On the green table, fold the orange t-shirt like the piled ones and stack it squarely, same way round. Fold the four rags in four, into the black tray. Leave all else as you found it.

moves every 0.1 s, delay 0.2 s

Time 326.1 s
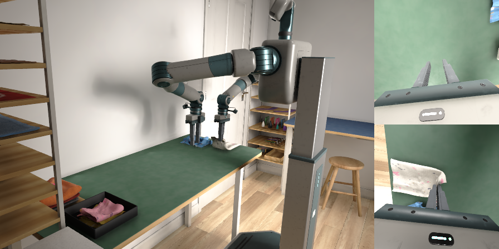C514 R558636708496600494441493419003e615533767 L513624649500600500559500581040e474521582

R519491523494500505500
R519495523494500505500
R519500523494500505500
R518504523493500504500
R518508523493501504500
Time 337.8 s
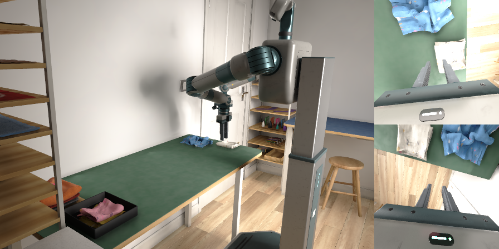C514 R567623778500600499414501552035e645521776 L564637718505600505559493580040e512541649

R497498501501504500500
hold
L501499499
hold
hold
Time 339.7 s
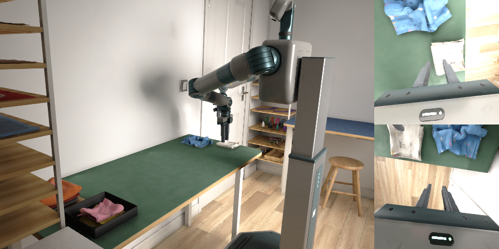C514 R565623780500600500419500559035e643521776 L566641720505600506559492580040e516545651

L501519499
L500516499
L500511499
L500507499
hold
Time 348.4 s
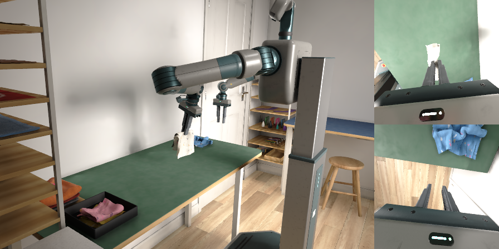C514 R565623780500600500419500559035e644521776 L497604627481596520431473567009e481524537

L468496445500477501500
L468496445500477502500
L469496445500477502500
L469497444500477502500
L469497444500477502500
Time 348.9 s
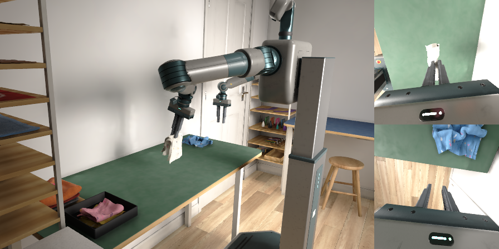C514 R565623780500600500419500559035e643521776 L483603607475596513415472544009e489518518

L470497444500477502500
L470496444500477502500
L471496444499477502500
L471496444500477502500
L471497444500477503500
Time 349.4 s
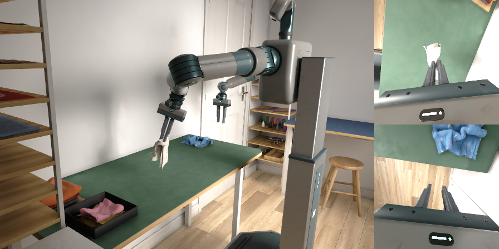C514 R565623780500600500419500559035e643521776 L471602586470595505406470516008e500512503

L471497443500476503500
L471497443500477502500
L471498443500477502500
L471498444500477502500
L472498444499478502500
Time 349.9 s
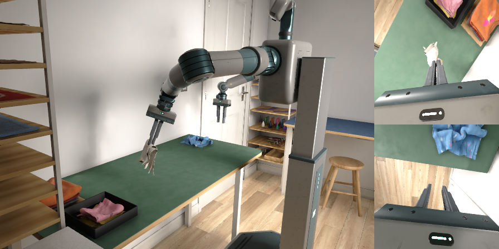C514 R565623780500600500419500559035e643521776 L459601565468594495406467487003e509508494

L472498444499479502500
L472498444498481503500
L472499444498482503500
L472499443498482503500
L474499446499483502500
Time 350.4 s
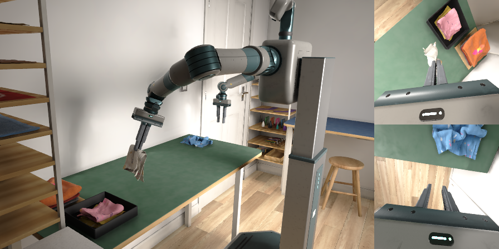C514 R565623780500600500419500559035e643521776 L447601544468594485414465462003e514505490

L481499460499488502500
L490499477499493501500
hold
L500498497
hold
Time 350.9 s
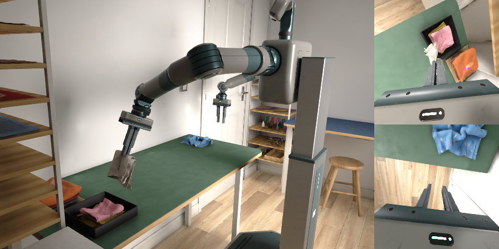C514 R565623779500600500419500559035e643521776 L438601528469593479423463448003e516504488

hold
hold
hold
L502499501
hold
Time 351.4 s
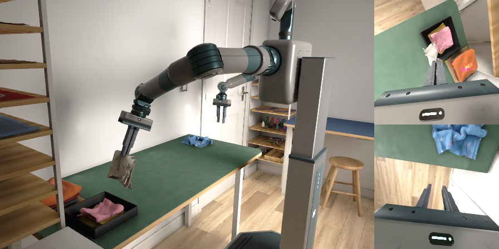C514 R565623779500600500419500559035e643521776 L438601527469593478423462448003e515504488

hold
hold
hold
L493499484500495501500
L484499468500489501500
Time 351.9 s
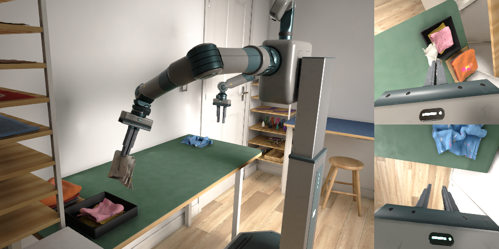C514 R565623779500600500419500559035e643521776 L438601528469593478423462448003e515504489

L476500453499485502500
L473501447499483502500
L472501445498483502500
L472501446498484502500
L471503447498487502500
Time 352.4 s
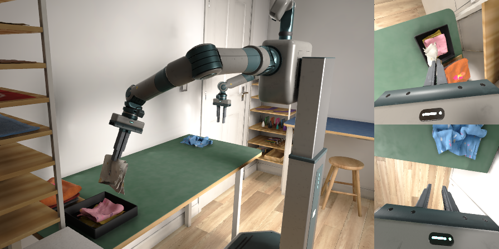C514 R565623779500600500419500559035e643521776 L431602515472592473432461438003e515504489

L471504448498490503500
L472506452498493503500
L475506458498495502500
L480505466498496502500
L485504474
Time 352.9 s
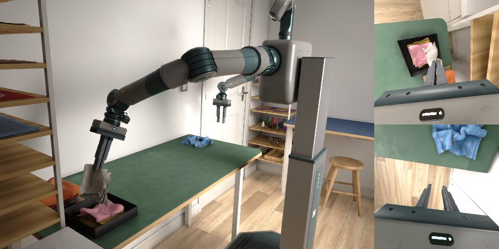C514 R565623779500600500419500559035e643521776 L419604495474591467444458429003e511507492

L489506481498498501500
L492508486499499501500
L493513489e487507511
L494516490e488506511
L498516495
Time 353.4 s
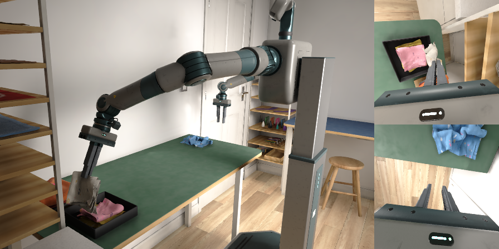C514 R565623779500600500419500559035e643521776 L413607486474590465446457428003e507510496

L503515503499500501500
L509511511
L514509518499500501500
L518509522499500501500
L519510524
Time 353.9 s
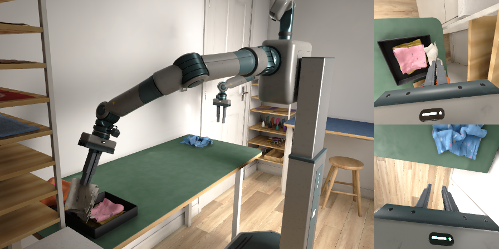C514 R565623779500600500419500559035e643521776 L412613486474590464447456428003e504512499

L517512523
L515514521
L513517518499500500500
L513519517
L513520516499500501500
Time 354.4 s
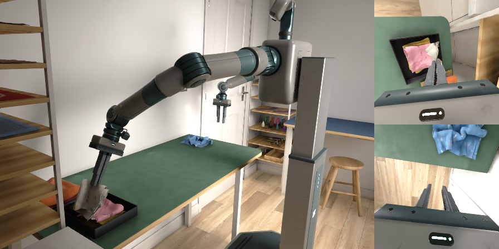C514 R565623779500600500419500559035e643521776 L418618494473589464447455428003e505512497

L512520515
L512520515
L512521515499500501500
L511521515
L511521514498500501500
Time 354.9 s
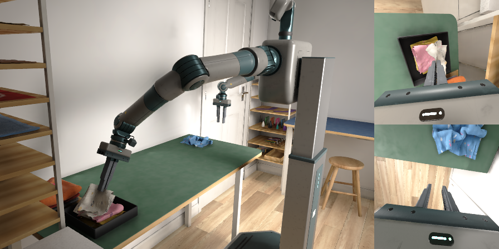C514 R565623779500600500419500559035e643521776 L423626500472589463447453429003e504514499

L510519513498500501500
L509516511
L508513509499500501500
L506509506
L504505504499500501500
